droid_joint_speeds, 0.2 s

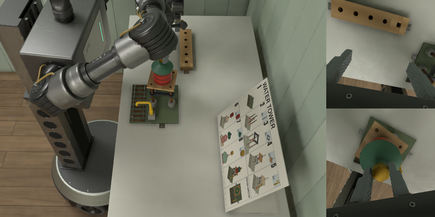R joints 123 -9 -95 106 -70 28 163, 364 72 1026, 0 0 -100, 72 -70 0, 28. L joints 133 50 -123 135 -73 20 -2, 390 330 992, 0 0 -100, 14 -99 0, 95. Torso joints 674. Base. Camera 504 -835 1989, -9 57 -82, 99 15 0

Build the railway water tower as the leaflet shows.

[0.00, 0.00, -0.01, 0.00, 0.00, 0.00, -0.01, 1.00, 0.00, -0.01, 0.00, -0.01, 0.00, 0.00, 0.00, 0.13, 0.000, 0.000, 0.000, 0.00]
